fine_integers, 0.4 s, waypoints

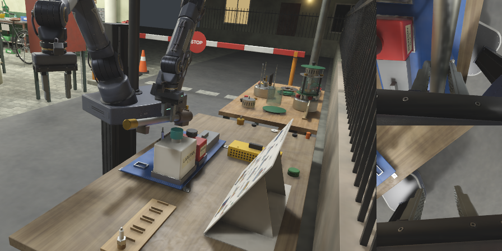R 351 -541 336, 0 0 -100, -17 -99 0, 48. L 323 -76 166, -1 0 -100, -95 -32 1, 28. Base. Camera 1231 -898 592, -65 68 -35, 70 71 7
35113,-54071,33556,-31281,2719,-36,4772,32333,-7566,16641,25457,-18273,-58,2761,0,0,0

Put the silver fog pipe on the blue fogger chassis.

35147,-54035,33561,-31276,2715,-34,4772,32100,-8580,11820,26508,-18296,-2244,1873,3,-8,-2
